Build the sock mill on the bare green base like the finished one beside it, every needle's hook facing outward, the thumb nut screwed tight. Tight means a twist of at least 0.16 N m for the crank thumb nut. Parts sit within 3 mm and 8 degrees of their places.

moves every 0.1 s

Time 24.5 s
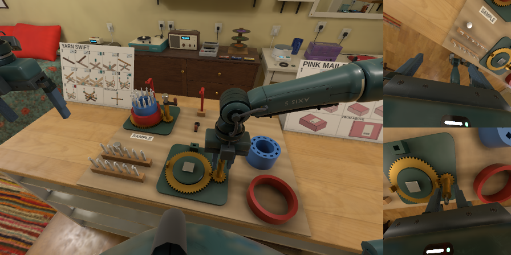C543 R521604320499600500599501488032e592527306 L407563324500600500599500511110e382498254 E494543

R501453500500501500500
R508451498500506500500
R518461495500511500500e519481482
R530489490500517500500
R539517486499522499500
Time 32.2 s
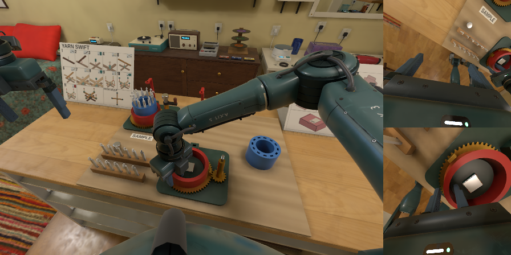C543 R486615314500600500567500575037e557535317 L407563324500600500599500511110e382498254 E494543

R500500500500500500540
R500500500500500500540
R500500500500500500540
R501500501501500500540
R501500501500500500540
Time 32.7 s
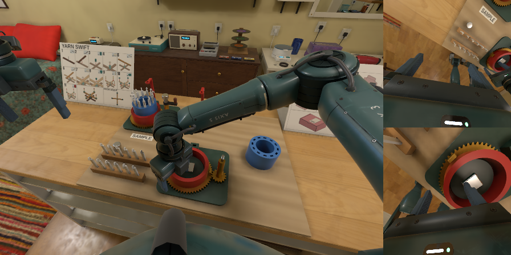C543 R486615314500600501567499575082e557535317 L407563324500600500599500511110e382498254 E494543

R500500500500500500532
hold
hold
hold
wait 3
R500498500
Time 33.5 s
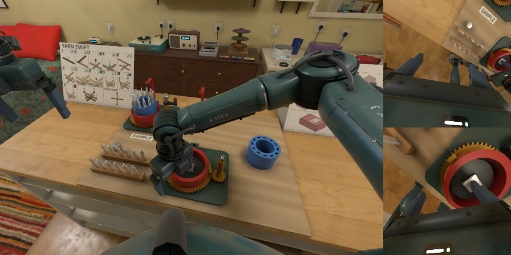C543 R486615314500600501567499575110e557535317 L407563324500600500599500511110e382498254 E494543

R500491500
R501482500500501500500
R503467501500505500500e506477497
R509455504500510500500e514471495
R524458509500518500500
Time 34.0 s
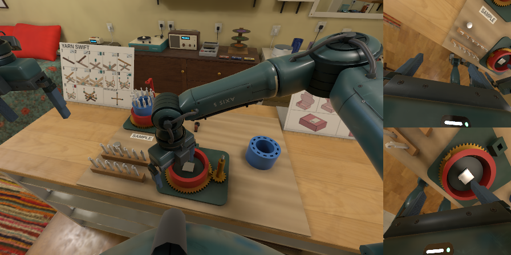C543 R488602315500600501572499570110e560527315 L407563324500600500599500511110e382498254 E494543

R539469514500524500500
R550483518499530500500
R554492520499533500500
R555499520500535499500
R555501520500536499500
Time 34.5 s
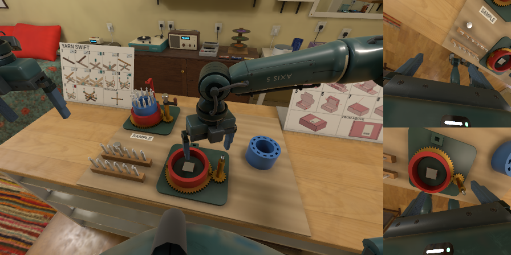C543 R513593324500600500597500523110e585522309 L407563324500600500599500511110e382498254 E494543

R555502520500537499500
R556502520500537499500e539502477
R556503520500536499500e535501476
R555504520500534500500
R553506520500532500500
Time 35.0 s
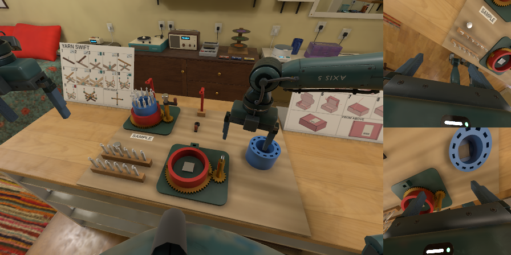C543 R542594334500600500591500458110e605524296 L407563324500600500599500511110e382498254 E494543

R551510519500529499500
R543517515500523499500
R533523512501518499500
R519521507501511499500
R508516503
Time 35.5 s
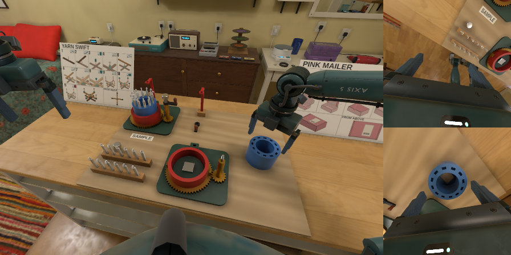C543 R562603341500600500567500426110e613530290 L407563324500600500599500511110e382498254 E494543

R501509501500501500500
hold
hold
hold
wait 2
R500502499
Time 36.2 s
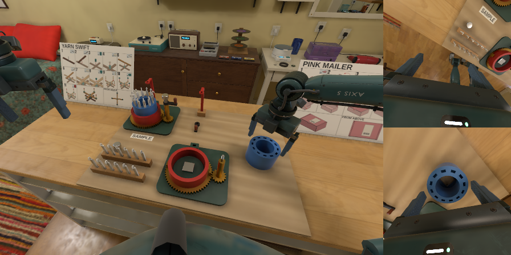C543 R563605342500600500567500425110e613531290 L407563324500600500599500511110e382498254 E494543

R500506499
R500512499
R500515500
R500516500e498503503
R500514500e498503503
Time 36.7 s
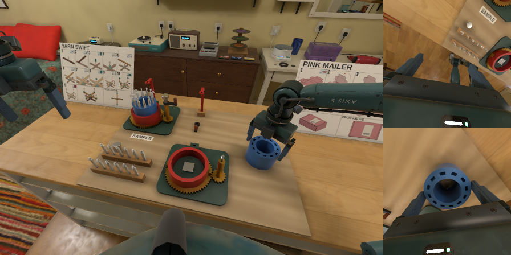C543 R563612341500600500567500425110e613533291 L407563324500600500599500511110e382499254 E494543

R501512499e498501502
R500510500e499501501
R500505500e499501501
Re500500500
R500500500
hold
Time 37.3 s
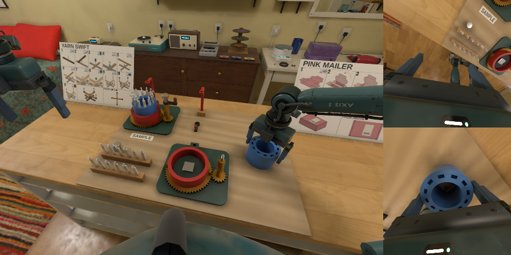C543 R563615341500600500566500425110e612533292 L407562324500600500599500511110e382498254 E494543

hold
hold
R500500500500500500460
R500500500500500500460
R500500500500500500460
R500500500500500500490
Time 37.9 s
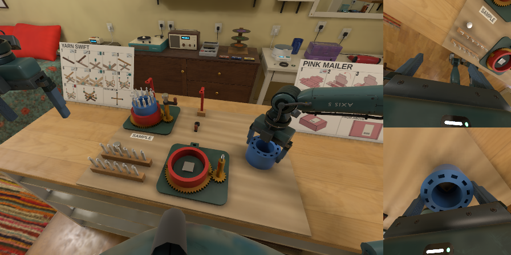C543 R563615341500600500566500425104e612533292 L407562324500600500599500511110e382498254 E494543

R500495500500500500490
R500487500500500500490
R499472501
R497456500500499500500
R490446498
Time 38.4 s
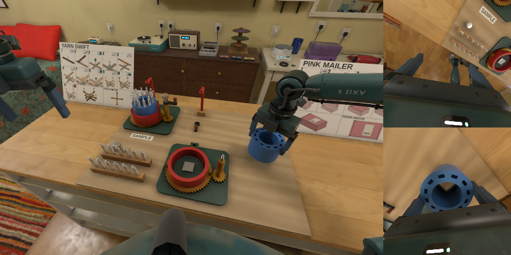C543 R562602341500600500567500426104e613530290 L407562324500600500599500511110e382498254 E494543

R479446496500498500500
R467453493
R457462490500498500500
R450472488500498500500e475480518
R446481487500497500500e469481521
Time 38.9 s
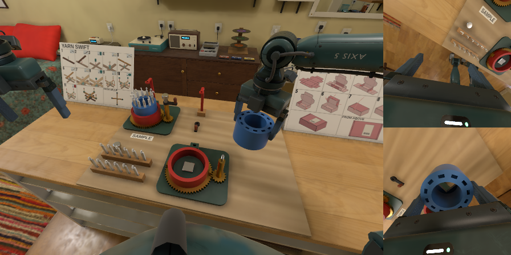C543 R544582337500600500569500428104e606520295 L407563324500600500599500511110e382498254 E494543

R444486487500497501500e466484521
R443488486500498501500e462485520
R443489486500498500500
R443493486500497500500
R445503487
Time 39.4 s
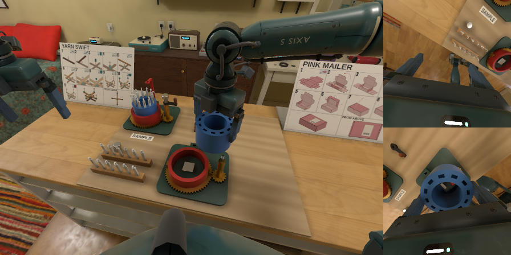C543 R511577329500600500573500432104e584513306 L407563324500600500599500511110e382498254 E494543

R449517488500498501500
R460529490
R475538493500498500500
R489535497
R497526499
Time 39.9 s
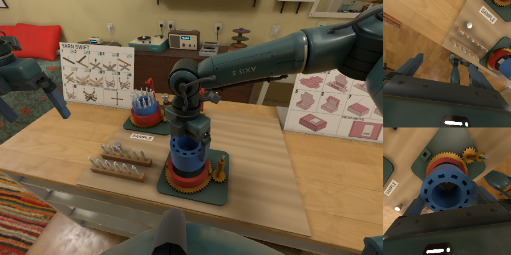C543 R496593325500600500575499434104e568519312 L407563324500600500599500511110e382498254 E494543

R499513500
R500504500
hold
R501499500
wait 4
R500503499
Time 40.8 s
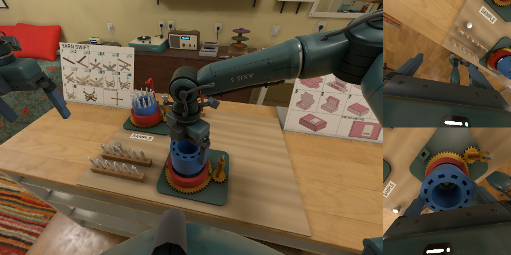C543 R496596325500600500575500434104e567521313 L407563324500600500599500511110e382498254 E494543

R500508499501500500500
R500511499
R500512499
R500511500
R500510500
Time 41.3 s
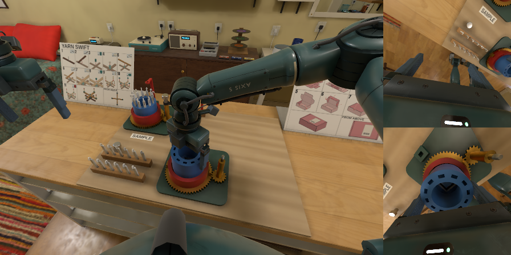C543 R496602325500600501575500434104e566524314 L407563324500600500599500511110e382498254 E494543

R500508500
R500506500
R500505500
R500505500
R500505500
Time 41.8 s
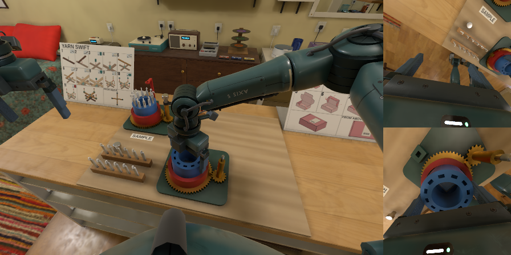C543 R496606325500600501575500434104e566526315 L407563324500600500599500511110e382498254 E494543

R500505499
R500503499
hold
hold
R500502500500500500510
hold
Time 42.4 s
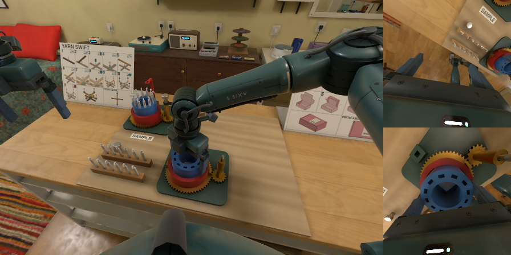C543 R496607325500600500575500434104e565527315 L407563324500600500599500511110e382498254 E494543

hold
hold
hold
hold
R500495500
R500487500
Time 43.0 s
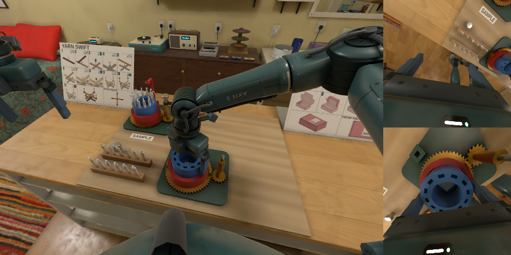C543 R496606325500600500575500434110e565526315 L407563324500600500599500511110e382498254 E494543

R500473500e503483496
R500458501
R502457511503497498500
R505473527506492496500
R507492541509487493500
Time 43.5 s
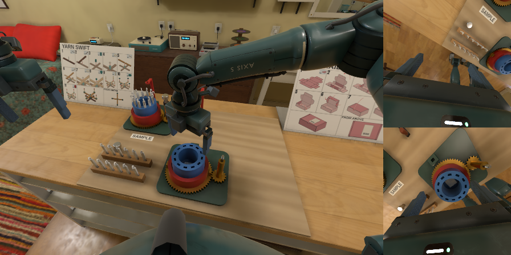C543 R497590332504600506580501440110e567518312 L407563324500600500599500511110e382498254 E494543

R509506551512484491500
R509514556515481491500
R509518559517479492500
R508520560519477493500
R507521561521477494500e495511503
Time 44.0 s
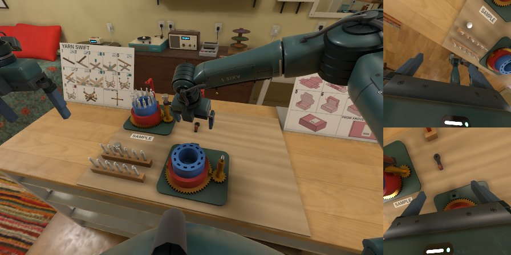C543 R502597359511593534595500468110e562522314 L407563324500600500599500511110e382498254 E494543

R506521558520478496500e498513503
R505522555519479497500e500518504
R504523548516482499500e502521504
R503524540513486500500e502526504
R502522528509491501500e505529503
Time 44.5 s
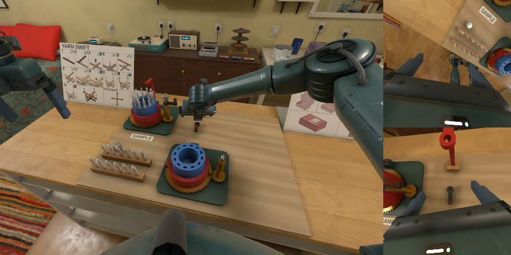C543 R505609388499577564600500503110e561531316 L407563324500600500599500511110e382498254 E494543

R501519514505495501500e504524502
R500513505
hold
R499501500
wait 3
R501503501500500500460
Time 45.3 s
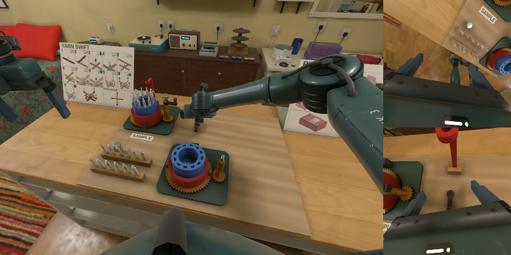C543 R505613390496575566600500506110e562537316 L407563324500600500599500511110e382498254 E494543

R502507502500500500460
R502512502500500500460
R501515501500501500460
R500516499500500500460
R499515499500500500460
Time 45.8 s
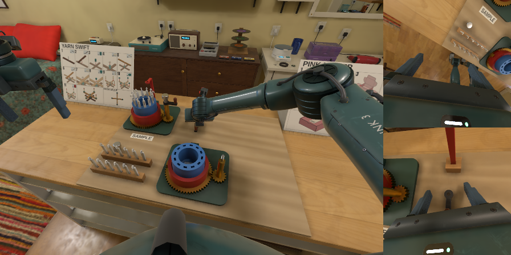C543 R505619391496575566600500505073e561542317 L407563324500600500599500511110e382498254 E494543

R500513500500500500467
R500510500
hold
hold
R500500500
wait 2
R500500500500500500460
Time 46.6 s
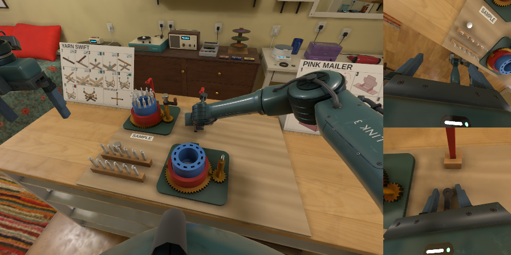C543 R505623391497575566600500505040e560545317 L407563324500600500599500511110e382498254 E494543

hold
hold
hold
hold
hold
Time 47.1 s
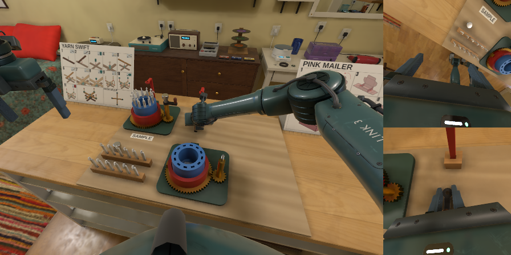C543 R505623391497575566600500505022e560545317 L407563324500600500599500511110e382498254 E494543

R500496500500499500500
R500488498500496500500
R501477491500490500500
R503468478500481500500e533467495
R505465466500472500500e550470489
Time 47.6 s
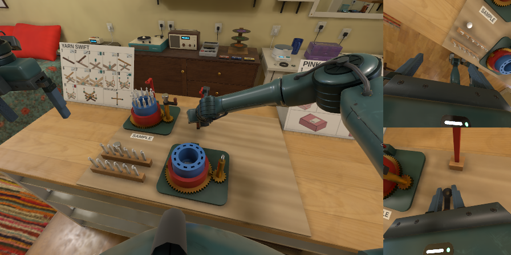C543 R506613385484575564597500525022e568537316 L407563324500600500599500511110e382498254 E494543

R507466456499465500500e558473482
R507471454499464501500e555479478
R506476458499466501500e544483478
R505481461499468500500
R505483465500471500500
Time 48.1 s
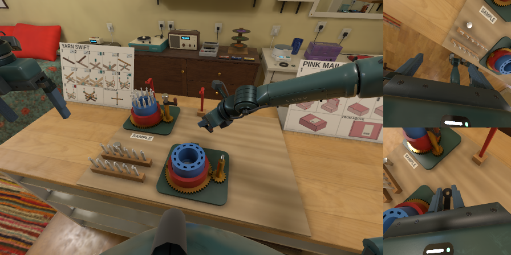C543 R509599363450575543565500576022e593525305 L407563324500600500599500511110e382498254 E494543

R505484469500474500500e527500483
R505485470499476500500e532521483
R507484465499472500500e533528481
R509479457500466501500
R510476451500463501500
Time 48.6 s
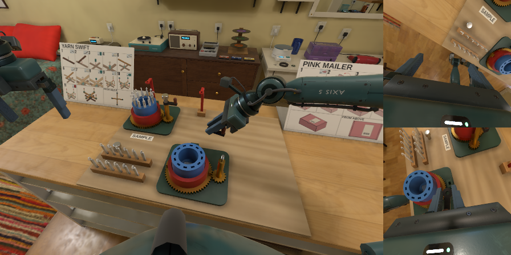C543 R513590343435575513519500598022e608532296 L407563324500600500599500511110e382498254 E494543

R512476449500464500500
R513480450499468500500
R512486455499474500500
R510495466499482500500
R506504479500490500500
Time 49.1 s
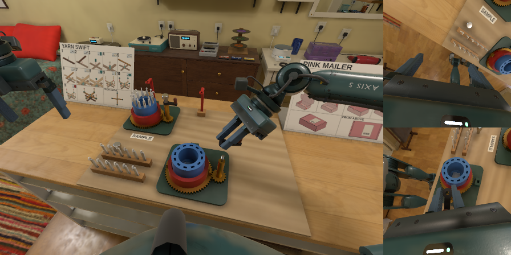C543 R519582322436575483475500597022e615535289 L407563324500600500599500511110e382498254 E494543

R502508490500496500500
Re501498499
hold
R500500500
hold
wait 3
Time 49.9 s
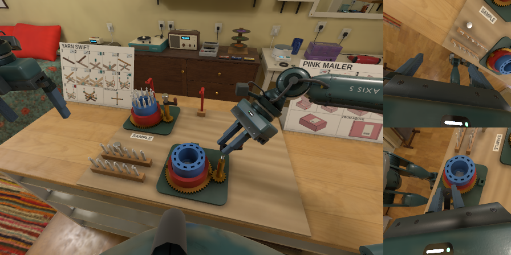C543 R519584319437575481471500596022e616535288 L407563324500600500599500511110e382498254 E494543

R501506500501501500500
R501512499502501500500
R501514499502501500500
R500513499
R500510500
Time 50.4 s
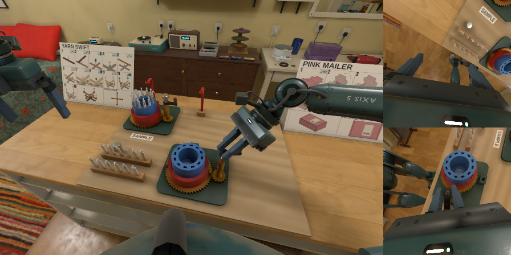C543 R519590319436575484473498596022e616537287 L407563324500600500599500511110e382498254 E494543

R500507500
R500506500
R500505500
R500503500
hold
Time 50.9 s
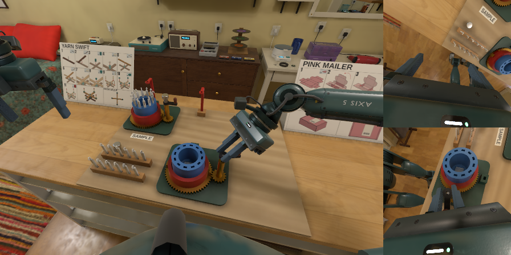C543 R520593319436576484473497596022e616538287 L407563324500600500599500511110e382498254 E494543

hold
R499503501497500499500
R499505501494500498500
R499508501
R500508500
R500509499503500501500
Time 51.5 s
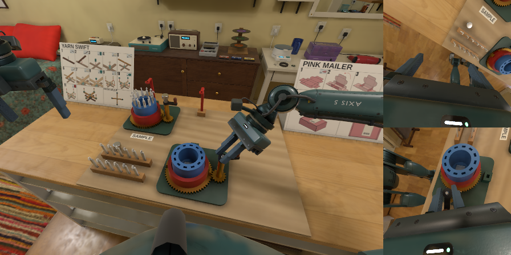C543 R519595320438576480473503596022e614539290 L407563324500600500599500511110e382498254 E494543

R500508499505500501500
R500505499504500501500
hold
hold
hold
L499500500
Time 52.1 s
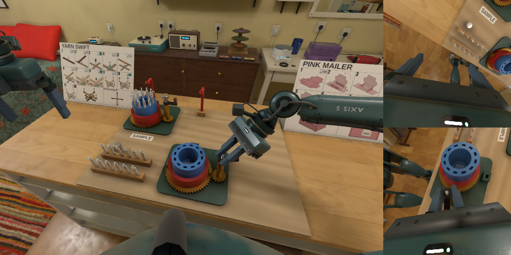C543 R519597320437576484473498596022e615540288 L407563324500600500599500511110e382498254 E494543

L497499501501500500500
L494498501503499501500
L491497501504499502500
L487496501505499502500
L484494502507498502500e495500487
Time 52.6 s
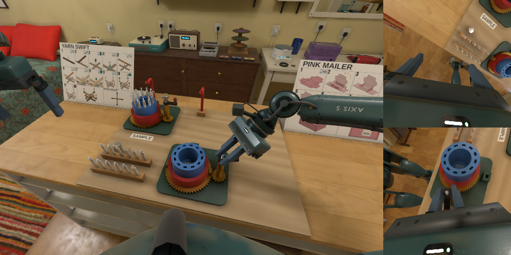C543 R519597320437576484473498596022e615540288 L403561325497600507599502512110e380499251 E494543

L482493503508498502500e494500485
L480492503509498503500e493502483
L478492503510498504500e492504481
L476492503512498504500e491506478
L475491504513499504500e491508477
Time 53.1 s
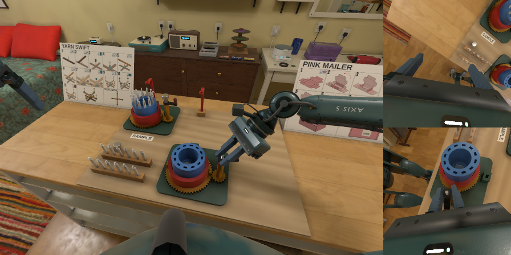C543 R519597320437576484473498596022e615540288 L391557326491596525598505517110e376501242 E494543

L475491504514499504500e490511476
L475490504515499504500e490513476
L477489505516500505500e489516476
L479489507517501505500e490519478
L482489509517503505500e490522479
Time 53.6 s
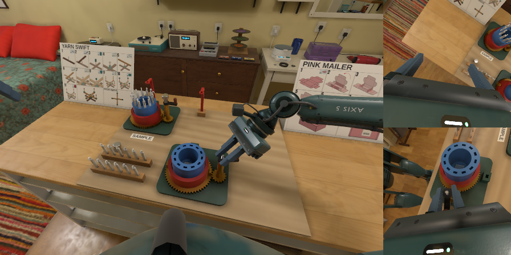C543 R519597320437576484473498596022e615540288 L379552329484584552598508518110e371508229 E494543

L486488510518504505500e490525481
L492486512519505505500e490527483
L499484513520506505500e491529487
L505481516521508506500e492531491
L512478518523510506500e493534496
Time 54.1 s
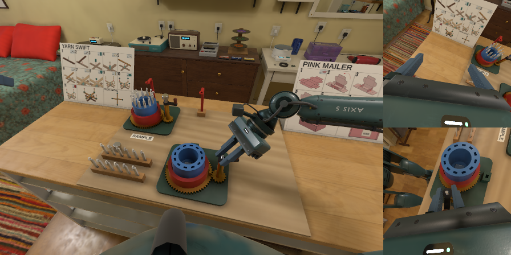C543 R519597320437576484473498596022e615540288 L378543336485558580599512509110e366523221 E494543

L518474520525511507500e494535501
L524467523527513508500e495534508
L530461525529514510500
L535458525531516512500
L540457522532517514500e499528524
